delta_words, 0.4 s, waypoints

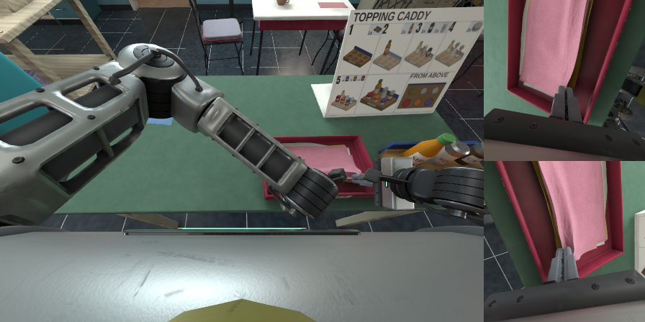R 329 427 170, -8 89 44, -1 -45 89, 2. L 117 425 167, 7 89 45, 1 45 -89, 2. Base. Head 0 62. Camera 462, 0 88 47, 100 0 0

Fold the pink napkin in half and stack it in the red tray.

R up 26 away 11 tipnear 5 open 1 L left 1 up 27 away 11 tipnear 5 open 1 B500500500
